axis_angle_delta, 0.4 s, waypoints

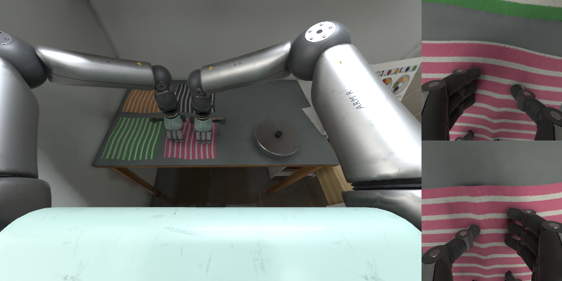R 510 32 798, 0 0 -100, -100 0 0, 39, tips 0 -26 145, 23 30 147, 0 30 147, -23 25 146. L 517 161 798, -1 0 -100, 100 1 -1, 47, tips 0 36 145, 23 -24 146, 0 -28 147, -23 -31 147. Base. Head 0 58. Camera 122 1 1376, 53 0 -85, 0 -100 0

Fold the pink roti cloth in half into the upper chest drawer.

right position: 0.1 0.0 -0.3; rotation: 0.10 -0.99 -0.05 0.3; gripper: 2.4; thumb: 0.0 0.8 0.0; index: 0.0 -0.1 0.0; middle: 0.0 -0.8 0.0; ring: 0.0 -0.8 0.0
left position: 0.1 0.1 -0.4; rotation: 0.98 0.07 0.18 0.2; gripper: 4.4; thumb: 0.0 -0.1 0.0; index: 0.0 0.8 0.0; middle: 0.0 0.1 0.0; ring: 0.0 0.6 0.0
base: 0.0 0.0 0.0
head: 0.1 0.0
